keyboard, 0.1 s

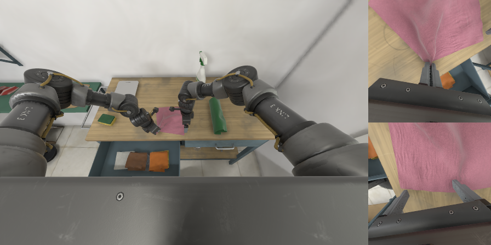R 6 698 415, -5 100 0, -6 0 100, 110. L -169 689 361, 20 96 19, 71 -1 -70, 3. Base. Head 0 59. Camera 1573, 0 86 52, 100 0 0

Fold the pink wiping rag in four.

R> r2 x11 L> x3
